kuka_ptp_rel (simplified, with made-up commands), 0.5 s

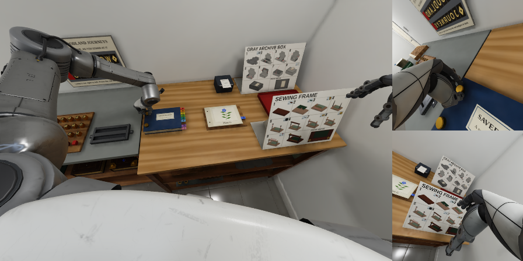R joints 6 136 -28 134 74 -18 60, 488 -466 1253, 0 0 -100, 100 0 0, 104, tips 9 -10 133, 25 112 135, 7 113 135, -11 113 131. L joints 79 56 -111 86 -118 72 -45, 600 397 932, 0 0 -100, -26 -97 0, 13, tips 17 -38 133, 27 -69 135, 6 -65 134, -11 -45 62. Torso joints 879. Base. Head 9 57. Camera 123 10 1564, 53 9 -84, 16 -99 0

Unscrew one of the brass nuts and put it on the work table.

R: PTP_REL {A1 0.40, A2 -0.10, A3 -0.50, A4 0.19, A5 -0.52, A6 -0.01, A7 0.30}
L: PTP_REL {A1 -3.22, A2 -5.38, A3 4.53, A4 -16.25, A5 17.76, A6 12.15, A7 13.91}
L: GRIP(0.0)
L: SET_thumb({thumb_x 0.8, thumb_y -11.7, thumb_z -5.8})
L: SET_index({index_x -0.4, index_y 6.8, index_z -3.3})
L: SET_middle({middle_x -0.4, middle_y 5.6, middle_z -2.6})
L: SET_ring({ring_x 0.0, ring_y -1.4, ring_z -0.1})
SET_torso({t1 1.0})
